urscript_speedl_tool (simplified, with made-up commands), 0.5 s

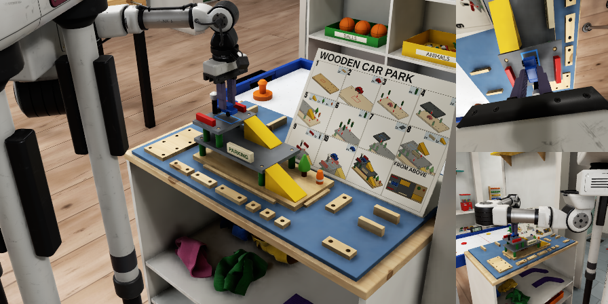R -28 582 1302, -1 100 0, -72 0 -69, 21. Base. Camera 757, -2 49 87, 100 4 0

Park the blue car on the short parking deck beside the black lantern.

speedl(in_tool([0.000, 0.001, 0.025, 0.00, 0.00, 0.00]), a=5)
rq_move(149)
set_base([0.000, 0.000, 0.000])
